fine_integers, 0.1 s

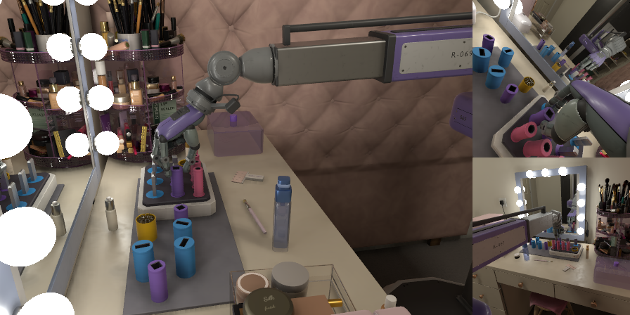R 836 7 108, 2 -3 -100, 96 27 1, 23, tips 16 29 122, 24 68 123, 6 66 123, -8 28 65, -17 31 57. Camera 816 745 447, -13 -91 -40, -99 14 0
83624,668,10832,18839,24755,-142,2324,1562,2861,12179,2381,6810,12324,592,6561,12326,-765,2827,6484,-1698,3099,5685

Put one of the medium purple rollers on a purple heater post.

83620,732,11108,18842,24755,-143,3532,1562,2161,12179,2381,7510,12324,592,7461,12326,-765,2827,6784,-1698,3099,5985
